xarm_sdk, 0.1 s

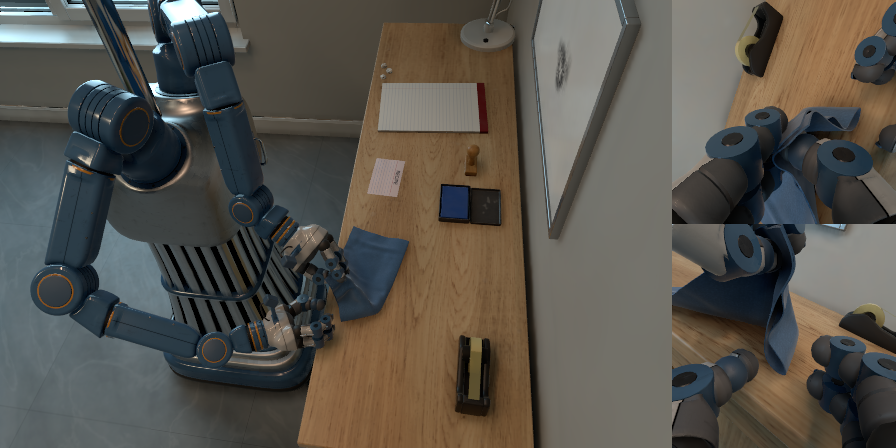R 424 -355 837, 87 49 -7, 49 -83 25, 36, tips 0 -30 116, 15 28 117, -15 29 117. L 453 -292 908, 80 -32 -50, -60 -38 -70, 0, tips 0 7 115, 17 -7 119, -17 -7 119. Camera 632 -872 1811, -17 60 -78, 98 17 -9
right.set_servo_cartesian([423.7, -355.0, 837.4, 105.5, -75.1, 104.5])
right.set_gripper_position(268)
right.move_thumb(0.0, -30.1, 116.0)
right.move_index(15.4, 28.5, 117.1)
right.move_middle(-15.2, 28.8, 117.1)
left.set_servo_cartesian([453.3, -292.0, 908.3, -125.6, -30.0, -92.4])
left.set_gripper_position(0)
left.move_thumb(0.0, 7.3, 114.6)
left.move_index(17.3, -6.7, 119.0)
left.move_middle(-16.9, -6.6, 118.6)

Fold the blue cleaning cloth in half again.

right.set_servo_cartesian([433.7, -339.7, 836.2, 106.8, -75.3, 101.9])
right.set_gripper_position(267)
right.move_thumb(0.0, -30.2, 115.9)
right.move_index(15.4, 28.6, 117.0)
right.move_middle(-15.2, 28.9, 117.0)
left.set_servo_cartesian([454.7, -291.6, 909.1, -128.2, -31.1, -93.7])
left.move_thumb(0.0, -1.2, 108.9)
left.move_index(15.5, -0.2, 115.8)
left.move_middle(-15.3, 0.4, 114.7)
